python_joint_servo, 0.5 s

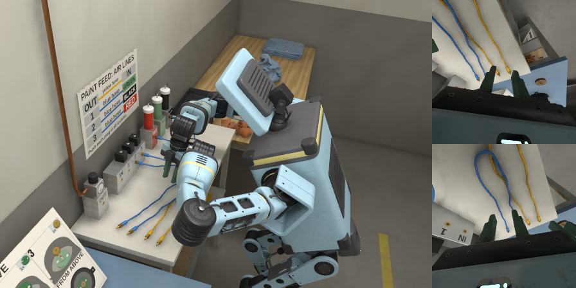R joints 123 -2 -80 85 86 -84 22, 470 146 115, 13 28 -95, -91 41 -1, 34. L joints 144 56 -98 139 94 -100 127, 378 263 117, 22 24 -95, -73 69 1, 34. Torso joints 379. Base. Camera 66 1191 1059, 18 -80 -57, -96 -28 8
right.servo_j([2.138, -0.033, -1.388, 1.486, 1.496, -1.465, 0.375])
right.gripper.move(0.034)
left.servo_j([2.510, 0.984, -1.707, 2.429, 1.641, -1.750, 2.219])
left.gripper.move(0.034)
torso.move(0.379)
base.move(0.000, 0.000, 0.000)

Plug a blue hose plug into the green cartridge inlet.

right.servo_j([2.138, -0.031, -1.388, 1.488, 1.496, -1.465, 0.376])
left.servo_j([2.510, 0.982, -1.707, 2.429, 1.642, -1.751, 2.220])
base.move(0.000, 0.081, -0.004)
